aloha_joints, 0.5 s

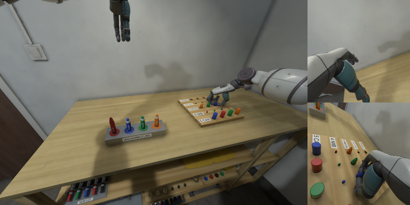R joints -18 90 52 82 118 -63 -50, 646 -701 862, -1 0 -100, 81 58 -1, 6, tips 24 37 133, 27 73 135, 9 55 83. L joints 148 6 -71 69 70 -100 58, 819 -144 1276, 0 0 -100, -100 0 0, 119, tips 22 14 152, 30 -130 154, 6 -130 154. Torso joints 289. Base. Camera 257 -37 1262, 78 -36 -52, -41 -91 0
[2.582, 0.110, -1.235, 1.200, 1.215, -1.752, 1.014, 1.00, 0.022, 0.014, 0.152, 0.030, -0.130, 0.154, 0.006, -0.130, 0.154, -0.311, 1.574, 0.906, 1.430, 2.060, -1.103, -0.876, 0.05, 0.024, 0.037, 0.133, 0.027, 0.073, 0.135, 0.009, 0.055, 0.083, 0.289, 0.000, 0.000, 0.000]

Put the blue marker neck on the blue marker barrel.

[2.581, 0.109, -1.235, 1.199, 1.215, -1.752, 1.014, 1.00, 0.022, 0.014, 0.152, 0.030, -0.130, 0.154, 0.006, -0.130, 0.154, -0.227, 1.562, 0.950, 1.544, 1.972, -1.173, -0.713, 0.00, 0.025, 0.040, 0.132, 0.027, 0.069, 0.133, 0.009, 0.056, 0.079, 0.289, 0.000, 0.000, 0.000]
